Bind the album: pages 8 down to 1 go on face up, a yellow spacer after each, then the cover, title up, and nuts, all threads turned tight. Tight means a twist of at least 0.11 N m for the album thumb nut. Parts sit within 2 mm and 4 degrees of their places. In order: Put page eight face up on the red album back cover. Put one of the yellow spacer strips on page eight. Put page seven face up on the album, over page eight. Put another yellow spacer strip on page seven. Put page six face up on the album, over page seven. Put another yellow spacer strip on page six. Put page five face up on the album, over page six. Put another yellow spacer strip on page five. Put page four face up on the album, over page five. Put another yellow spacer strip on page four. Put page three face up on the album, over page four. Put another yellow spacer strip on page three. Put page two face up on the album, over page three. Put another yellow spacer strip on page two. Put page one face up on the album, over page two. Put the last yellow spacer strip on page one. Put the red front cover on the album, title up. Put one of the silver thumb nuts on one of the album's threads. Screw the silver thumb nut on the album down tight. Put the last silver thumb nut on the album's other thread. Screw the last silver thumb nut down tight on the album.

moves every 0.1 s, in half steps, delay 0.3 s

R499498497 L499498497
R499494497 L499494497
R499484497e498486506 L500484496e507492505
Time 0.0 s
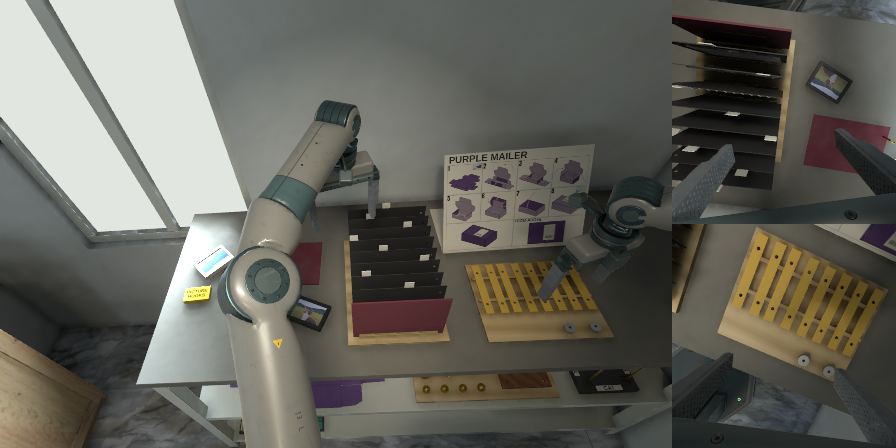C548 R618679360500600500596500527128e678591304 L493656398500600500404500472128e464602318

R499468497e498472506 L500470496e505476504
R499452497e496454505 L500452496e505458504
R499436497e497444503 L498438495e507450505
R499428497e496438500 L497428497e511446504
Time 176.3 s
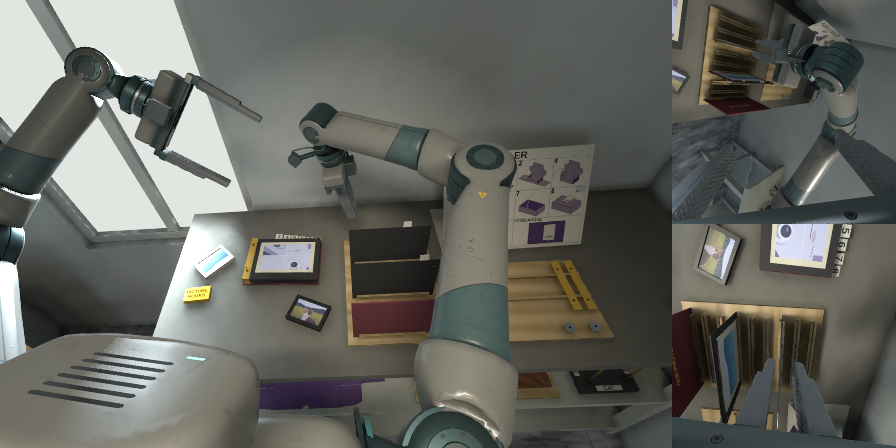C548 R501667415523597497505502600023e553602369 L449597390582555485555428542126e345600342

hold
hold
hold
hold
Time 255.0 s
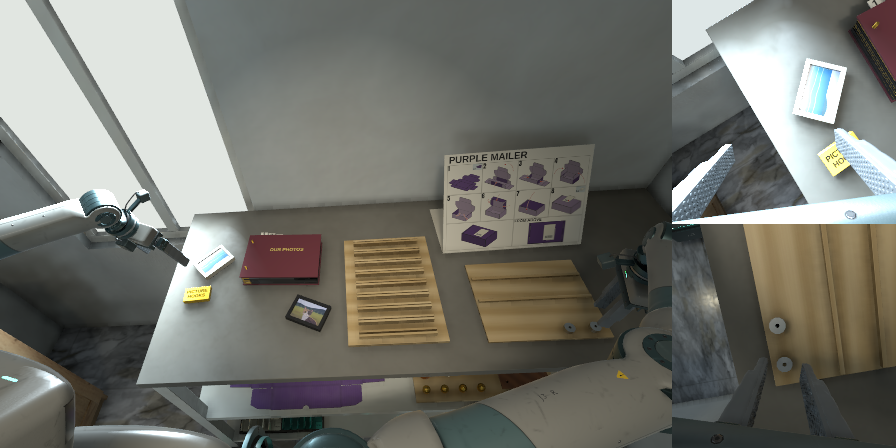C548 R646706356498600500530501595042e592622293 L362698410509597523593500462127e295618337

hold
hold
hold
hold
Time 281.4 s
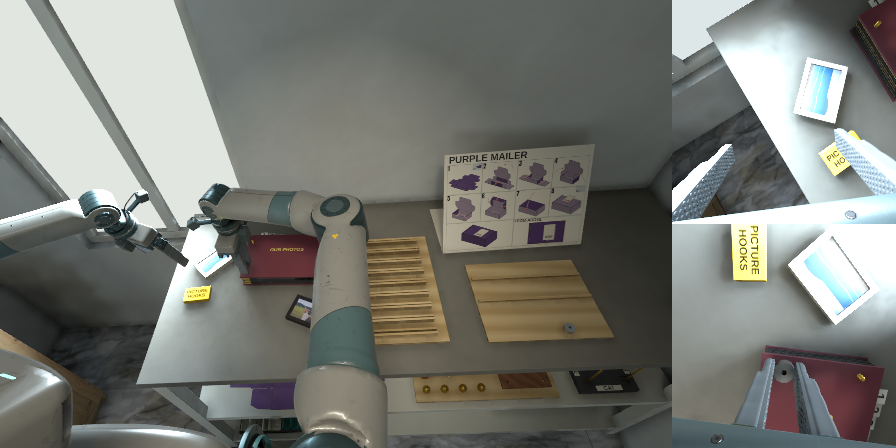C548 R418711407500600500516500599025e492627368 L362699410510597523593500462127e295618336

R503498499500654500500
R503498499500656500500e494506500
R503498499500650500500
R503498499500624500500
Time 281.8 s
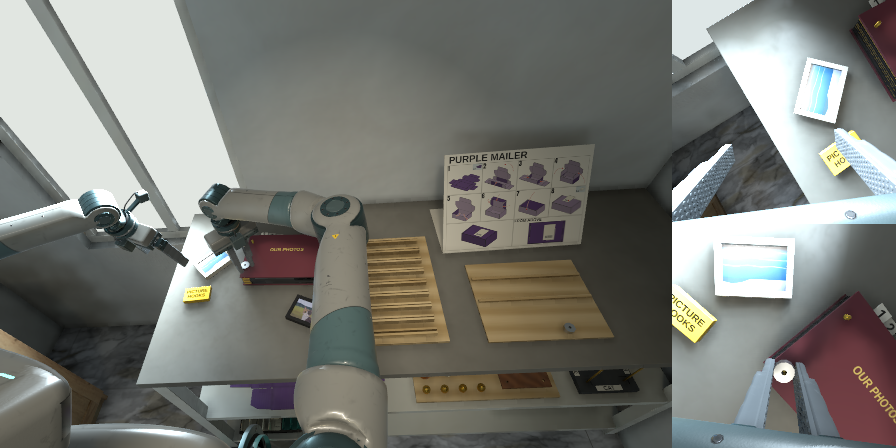C548 R418711407500600500584500554025e492627368 L362699410510597523593500462127e295617336

R503498499500594500500
R503498499500570500500e496500500
R503498499500558500500
R503498499500552500500
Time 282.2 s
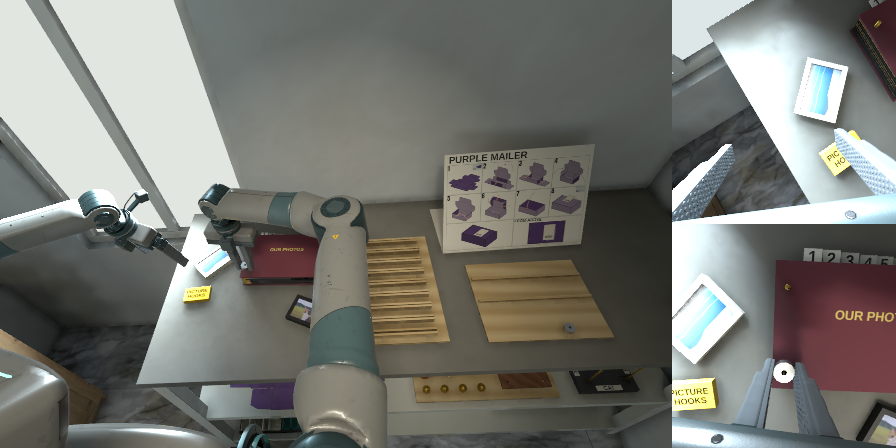C548 R418711407500600500597500478025e492628368 L362699410510597523593500462127e295617336

R503498499500546500510
R503498499500520500508
R503498497500490500500
R501498496500466500500
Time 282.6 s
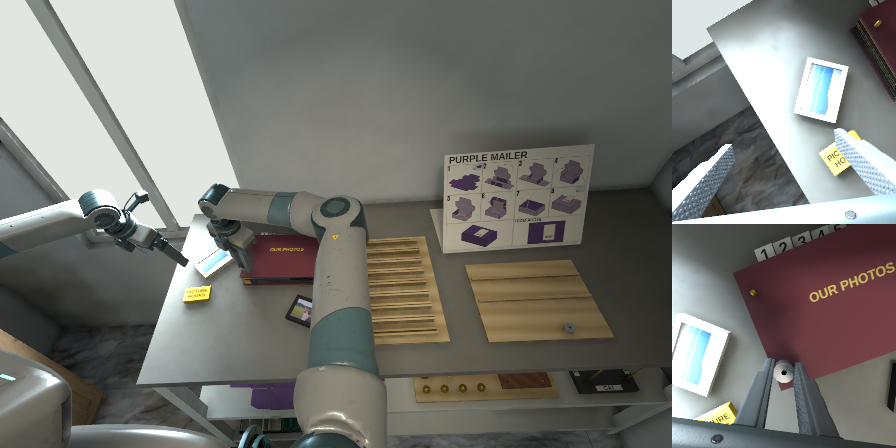C548 R418711407500600500583500445025e492628368 L362699410510597523593500462127e295618336

R501498496500454500500
R501498496500450500500
R501498496500444500500e494498500
R501498498500418500500
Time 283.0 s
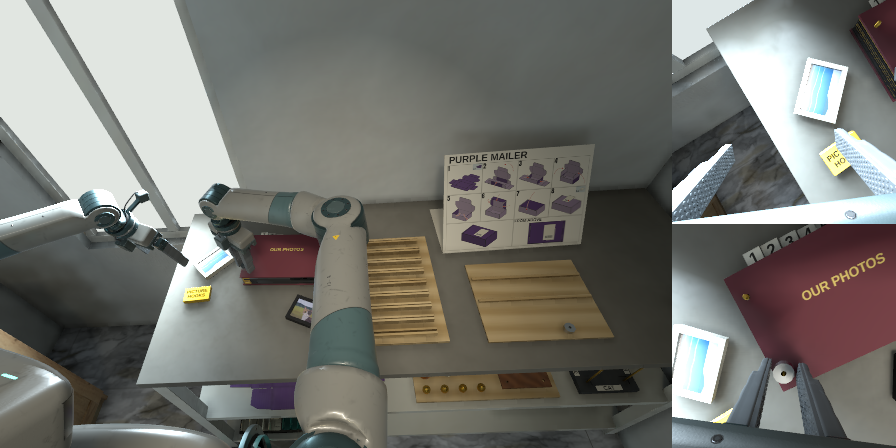C548 R418711407500600500582500442033e492628368 L362699410510597523593500462127e295618336

R503498499500388500500
R503498499500364500500e494498500
R503498497500352500500
R503498499500348500500
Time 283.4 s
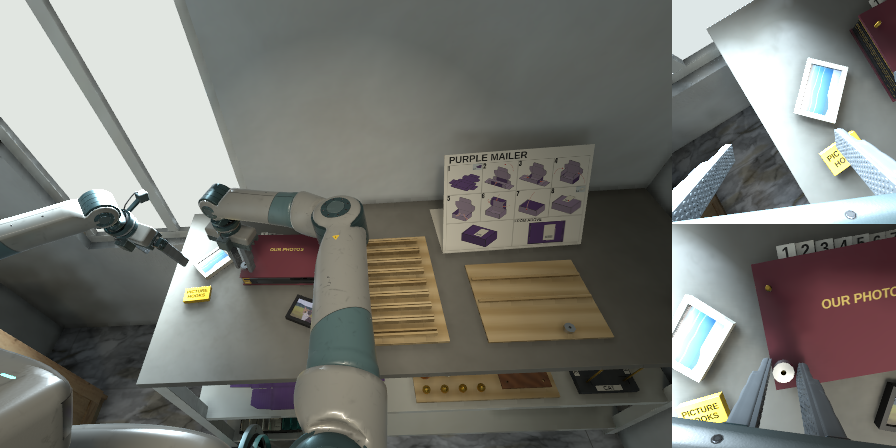C548 R418711407500600500597500477033e492628368 L362699410510597523593500462127e295617336

R501498498500346500500e496500499
R501498498500346500500
R501498498500346500500
R501498496500346500500e494500500
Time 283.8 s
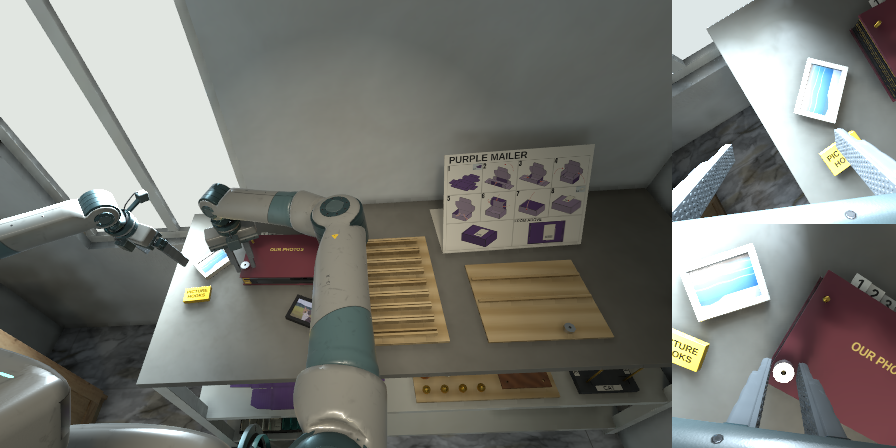C548 R418711407500600500590500543033e492627368 L362699410510597523593500462127e295617336

R503498497499346502500
R503498497499346502500e496498500
R503498499499346502500
R501498498502346501500
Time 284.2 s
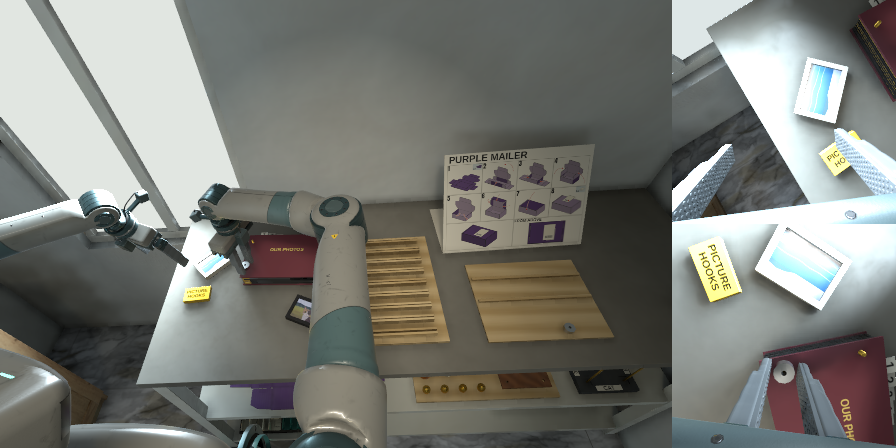C548 R418711407500600500529500596033e492627368 L362699410510597523593500462127e295617336

R501498498502344501500e496498500
R501498496502344501500
R503498499500346500500
R503496499500346500500e494502500
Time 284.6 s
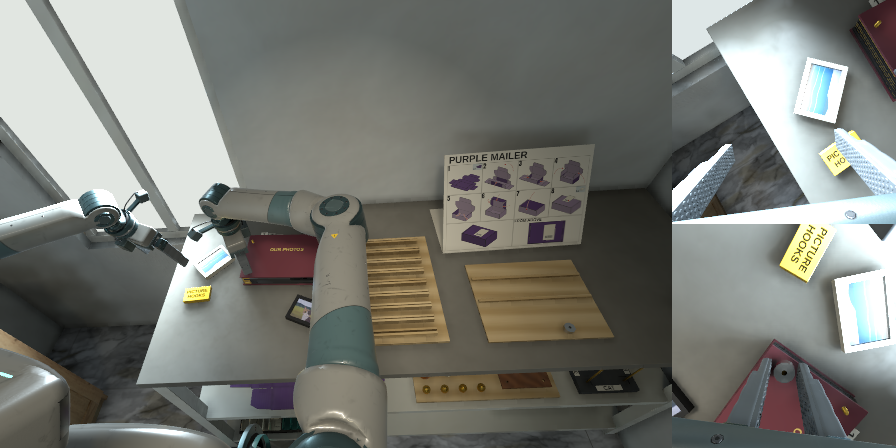C548 R418711407500600499440500580033e492627368 L362699410510597523593500462127e295617336

R503496499500346500500
R501498496500346500500e494500500
R501498496500362500500
R501498496500438500500
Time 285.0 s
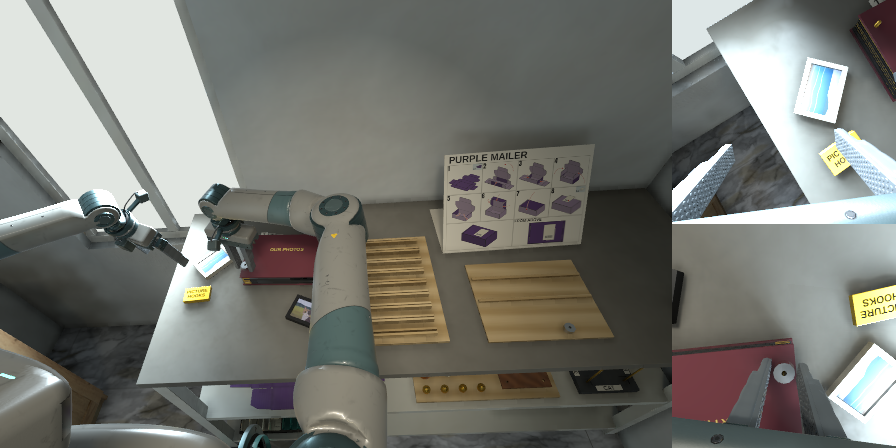C548 R418711407500600500402500519033e492627368 L362699410510597523593500462127e295618336

R503498499499528502467e496502500
R503498499499602502500
R503498499500638500500
R503498499500650500500e498504499
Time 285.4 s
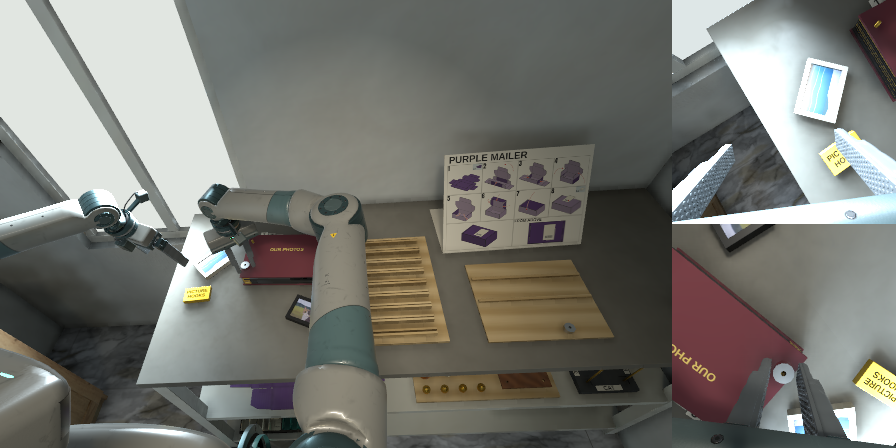C548 R418711407501600500414500449033e492626368 L362699410510597523593500462127e295617336

R503498499500648500500
R503498499500622500500
R503498499500592500500
R503498499500568500500
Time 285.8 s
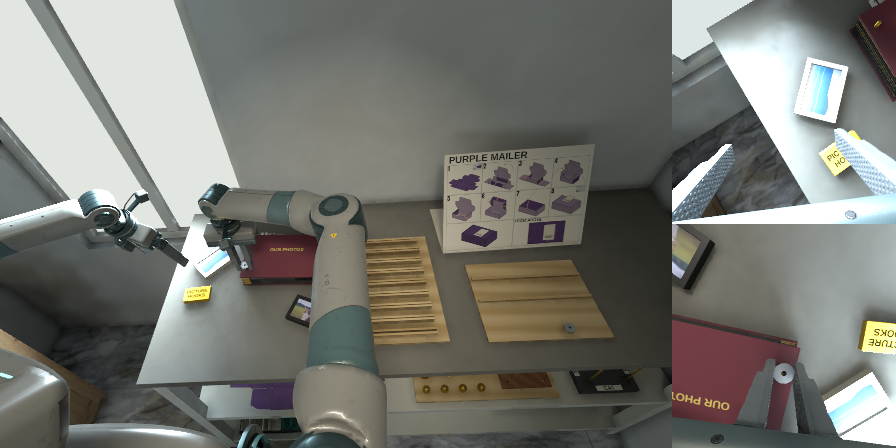C548 R418711407500600499401500517023e492627368 L362699410510597523593500462127e295618336

R503498499500558500500e491500501
R503498499500554500500
R503498499500558500500
R504498500500582500500
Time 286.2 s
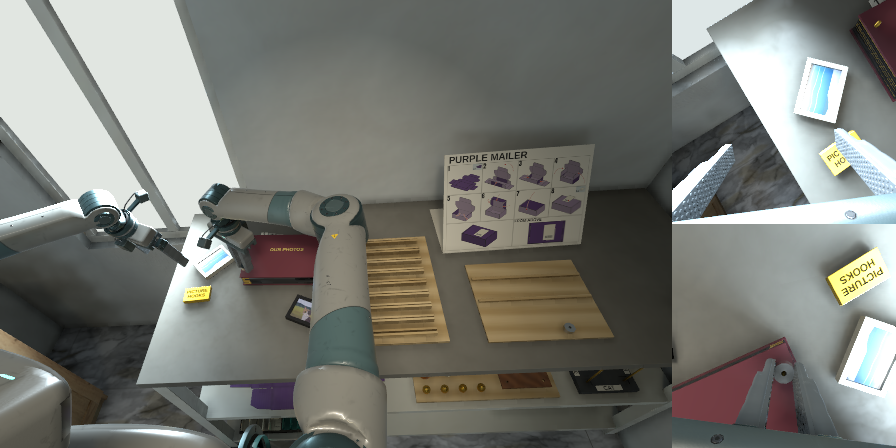C548 R417711407500600499421500561023e492627368 L362699410510597523593500462127e295618336

R505498498500612500500e493502502
R505498498501636498500
R503498497501648498500
R503498497500652500500e496504500
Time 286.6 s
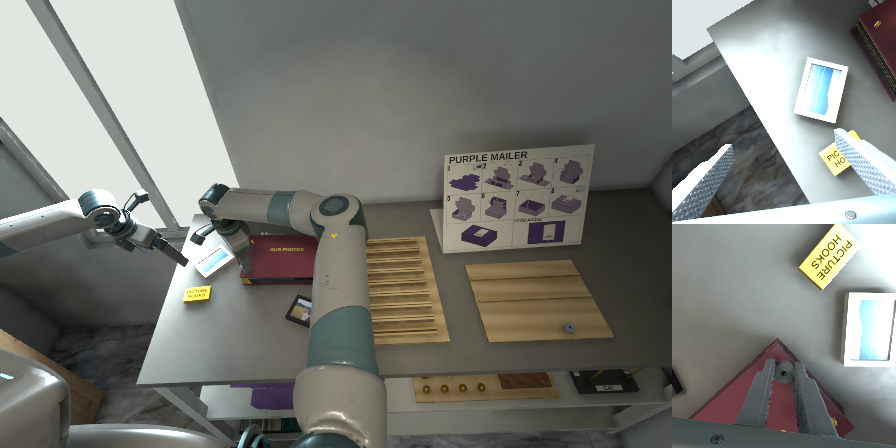C548 R417711407500600500445500583023e492627368 L362699410510597523593500462127e295617336

R503498497500654500500
R503498497500654500500
R503498497498654499500e489506500
R503498497498654499500
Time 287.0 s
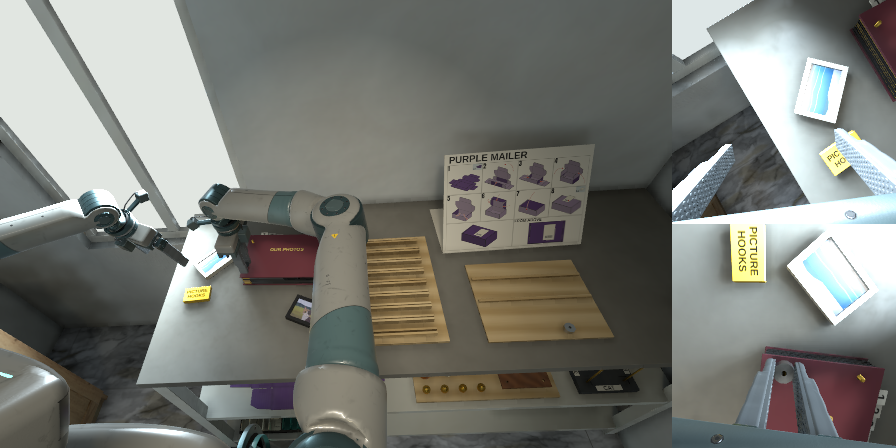C548 R418711407500600500527500596023e492627368 L362699410510597523593500462127e295618336

R503498497498648499500
R503498497500624500500e491504501
R503498497500594500500
R503498497500570500500
